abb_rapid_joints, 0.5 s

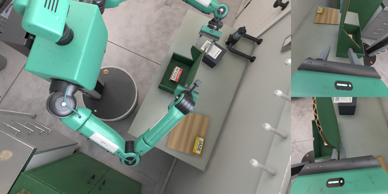R joints 56 26 -49 101 -107 79 -18, 611 -7 172, 15 62 -77, 97 -23 1, 3. L joints 71 46 -71 73 -49 81 -84, 658 224 169, -18 -81 -56, -97 23 -2, 60. Torso joints 673. Base. Camera 433 -272 1046, -4 18 -98, 98 21 0
T_ROB_R: MoveAbsJ [56.0,25.8,-49.5,101.4,-106.6,78.7,-17.6], vmax, fine, tool0;
T_ROB_R: g_MoveTo 2.8;
T_ROB_L: MoveAbsJ [71.1,46.4,-70.5,73.2,-49.1,81.0,-83.9], vmax, fine, tool0;
T_ROB_L: g_MoveTo 60.0;
Set_torso [673.2];
Set_base [0.0,0.0,0.0];

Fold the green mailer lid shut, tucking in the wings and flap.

T_ROB_R: MoveAbsJ [56.0,25.8,-49.6,101.6,-107.3,78.6,-16.7], vmax, fine, tool0;
T_ROB_R: g_MoveTo 0.1;
T_ROB_L: MoveAbsJ [70.8,43.6,-70.9,77.9,-51.0,75.8,-78.6], vmax, fine, tool0;
T_ROB_L: g_MoveTo 46.2;
Set_base [0.2,0.1,0.0];
